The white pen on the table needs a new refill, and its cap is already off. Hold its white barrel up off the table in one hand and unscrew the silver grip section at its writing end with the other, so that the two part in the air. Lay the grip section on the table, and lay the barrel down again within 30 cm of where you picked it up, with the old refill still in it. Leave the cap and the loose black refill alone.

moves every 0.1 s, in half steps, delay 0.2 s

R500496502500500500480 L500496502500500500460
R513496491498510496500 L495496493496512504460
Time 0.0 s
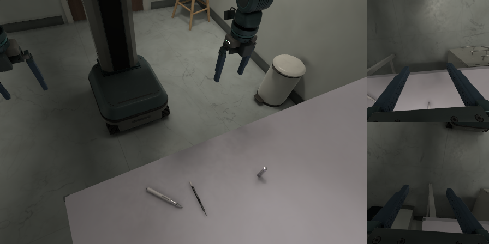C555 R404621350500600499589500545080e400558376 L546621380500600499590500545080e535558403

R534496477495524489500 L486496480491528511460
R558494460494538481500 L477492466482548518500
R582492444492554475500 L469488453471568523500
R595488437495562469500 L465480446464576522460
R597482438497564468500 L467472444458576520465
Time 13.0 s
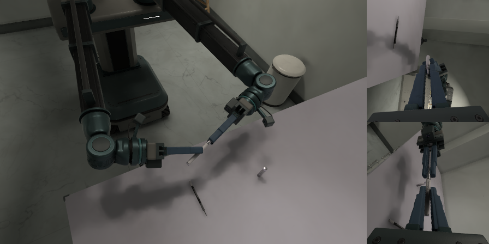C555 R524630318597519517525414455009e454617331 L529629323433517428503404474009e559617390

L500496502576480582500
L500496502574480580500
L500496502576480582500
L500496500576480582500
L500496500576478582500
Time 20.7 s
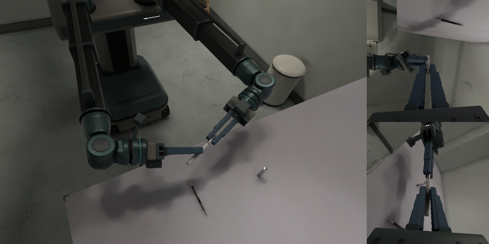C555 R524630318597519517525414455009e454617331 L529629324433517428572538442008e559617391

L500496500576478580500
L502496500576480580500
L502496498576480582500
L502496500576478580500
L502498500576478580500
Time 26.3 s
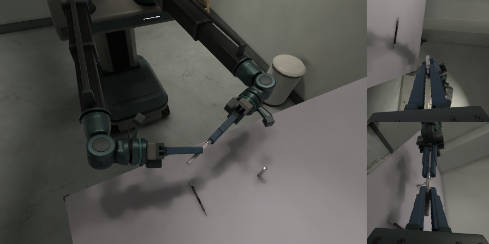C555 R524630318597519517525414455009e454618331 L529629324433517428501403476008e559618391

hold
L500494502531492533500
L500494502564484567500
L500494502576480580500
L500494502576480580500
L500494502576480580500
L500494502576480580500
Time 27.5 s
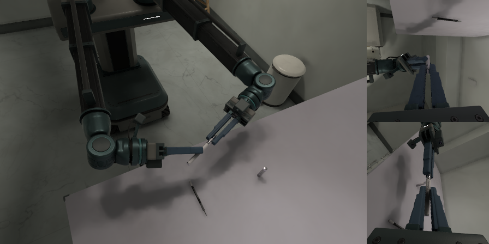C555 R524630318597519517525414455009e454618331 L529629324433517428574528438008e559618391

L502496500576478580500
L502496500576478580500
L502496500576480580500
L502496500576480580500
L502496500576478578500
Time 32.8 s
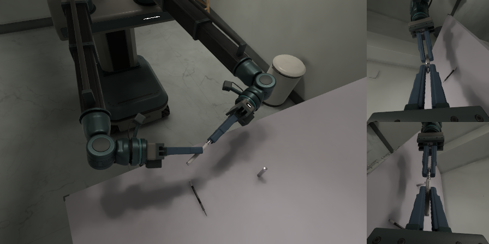C555 R524630318597519517525414455009e454618331 L529629324433517428469582548009e559618391

L502494502576480580500
L502494504576480580500
L504494504576480580500
L504494504576480580500
L506494505576480580500
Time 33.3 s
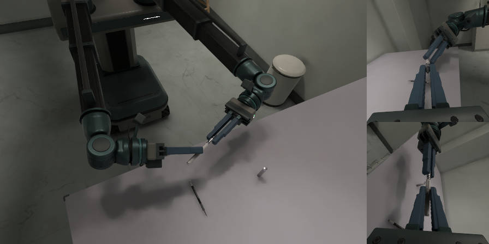C555 R524630318597519517525414455009e454618331 L529629324432517429427493568008e559618391

L504494504576480580500
L504496504578480580500
L502496504573480574500
L502496502545486547500
L502494502516494518500
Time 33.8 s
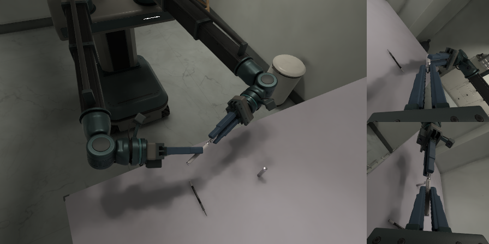C555 R524630318597519517525414455009e454618331 L530629325432517429457412520008e560618392

hold
hold
R498494502 L503496506
R498496502502498502500 L509496513
R498498502 L516496518502500500500
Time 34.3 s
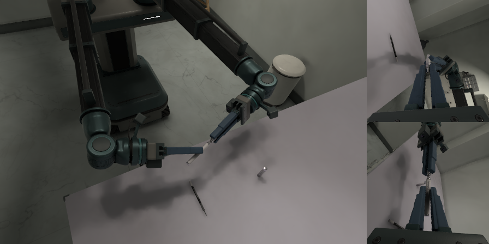C555 R524630318597519517525414455009e454618331 L531629325433517428470405506008e560618392

R498500500504498504500 L518496522
R500500502 L518494524
R500500502504500504500 L518494524
R500500502504500504500 L520494522
R500500502 L518494522
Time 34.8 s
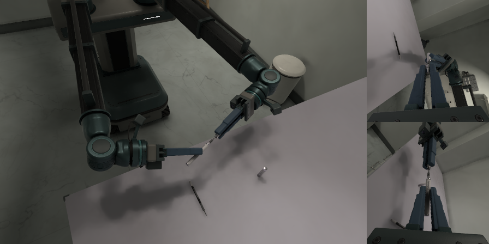C555 R524631318596521518527416453009e454618330 L535629330433517428470405505008e564618397

R500500502502498504500 L514494520
R498500500504500504500 L513494513500498498500
R493506491513510509500 L514496501493486491500
R484516482527522515500 L515496491484474480500
R471530471544538523500 L516502486479464468500
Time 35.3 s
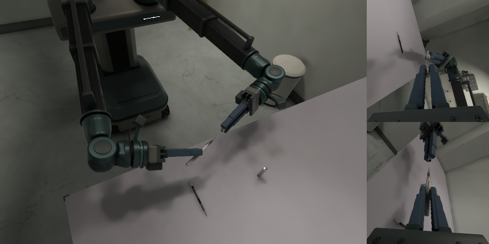C555 R524633317595524519530419449009e454617329 L540629334434517427469405505008e566617402

R460540458558554526500 L520510482480460456500
R451542453562562524500 L522534484490464439500
R446540454558564518500 L521558488502474424500
R446532456551562511500 L519572492513488417500
R446526460546558507500 L515580495521500414500
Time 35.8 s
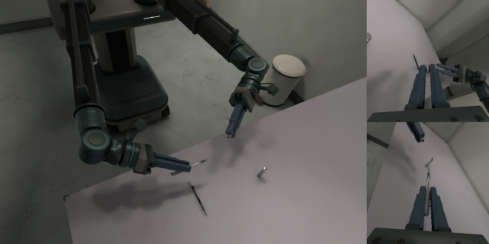C555 R513644306590542490507462408009e447617336 L546636330472530409426432500008e550617409

R449522465540554502500 L512582499528512418500
R453520469536550502500 L510578503535520429500
R466520476528540505500 L508560505533520451500
R478522484521528508500 L503542506525514472500
R491522491513514509500 L501524506516508486500
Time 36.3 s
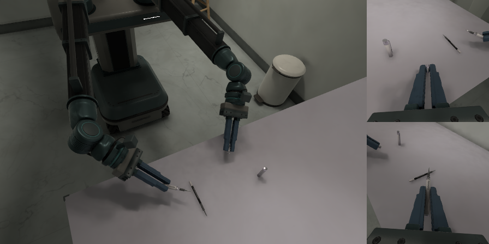C555 R501650297579552468466494406009e443617341 L549655329493559420400490501008e541617401

R498520496509506511500 L502512504509504493500
R502512500505502509500
hold
hold
hold
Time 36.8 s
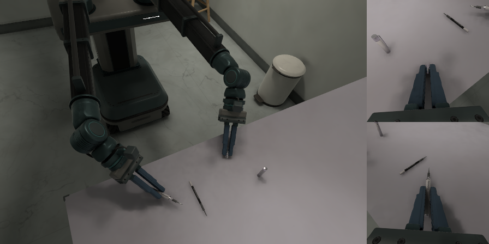C555 R499656295572561466457500410009e446618340 L549660330496567426400500506009e541618399

R502502500502500502500 L500500500502500502510
R502508498503500506500 L500498500500500502508
R502510498503500508500
R502510500503500508500
R502508500503500508500 L502496500
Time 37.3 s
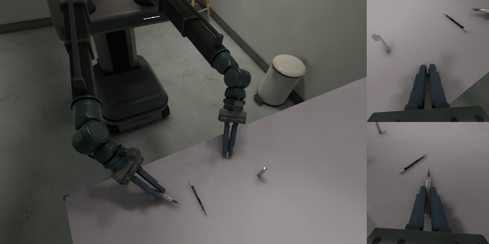C555 R500658295570563467457500410009e447618339 L549660330495567426400500506015e541618399

R500504500
hold
R498496502
hold
hold
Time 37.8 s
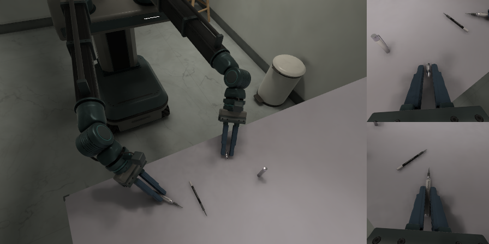C555 R500660295567566468457500410009e449618339 L549660330495567426400500506016e541618399

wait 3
R500496500500500500515 L500492502498500500508
L500486502494500501500
L500472504488500501500
L499460508480500502500
L500442518472500503500
L501430528466500503500
L499432530468500501500
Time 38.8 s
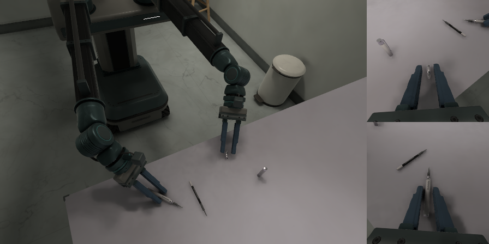C555 R500660295567567468457500410024e449618339 L549654331494558419400500506024e541618406

L499442526474500501500
L501464514486500501500
L501484506494500501500
hold
L498494502500500500500
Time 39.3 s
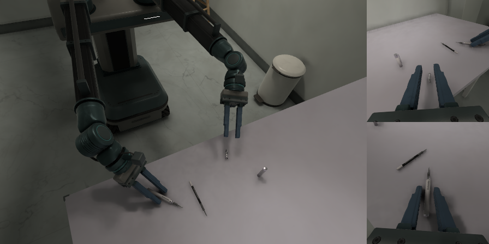C555 R500660295567567468457500410024e449618338 L549642337494539408400500506024e541618416

hold
hold
R500490502500500498500 L500496500
R500484502497500494500
R496472504493500489500
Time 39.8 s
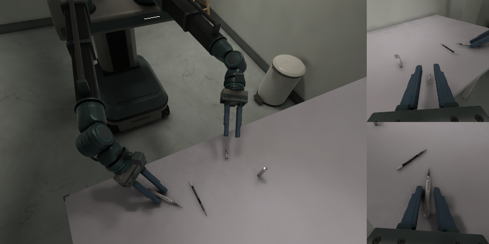C555 R500660295567566468457500410024e448618339 L549642337494538408400500506024e541618416

R491460505492500483500
R483442510489500475500
R476430514485500468500
R474432513485500470500
R479446512488500477500
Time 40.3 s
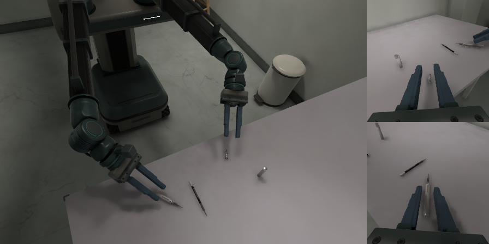C555 R498651296577552463457500410024e439618344 L549642337494538408400500506024e541618416

R489468507
R496484502498500496500
hold
hold
hold
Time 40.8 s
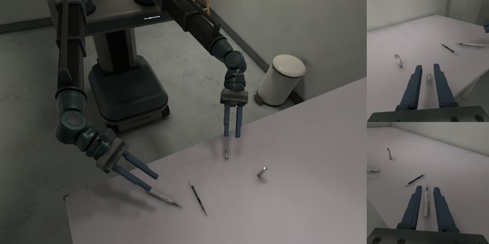C555 R494642298583538460457500410024e434618347 L550642337494538408400500506024e541618416

hold
hold
hold
hold
hold
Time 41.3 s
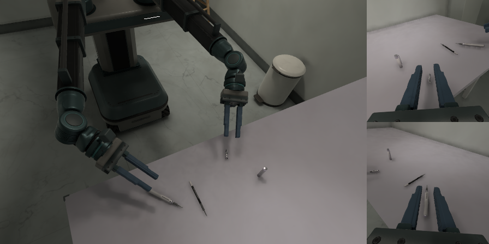C555 R494642298583538460457500410024e434618347 L549642337494538408400500506024e541618416

hold
hold
hold
hold
hold
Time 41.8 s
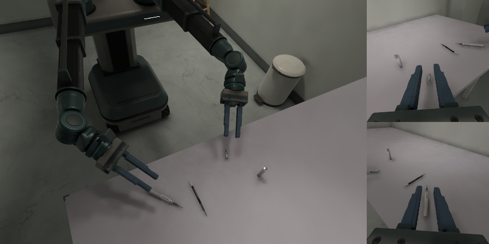C555 R494642298583538460457500410024e434618347 L549642337494538408400500506024e541618416

done
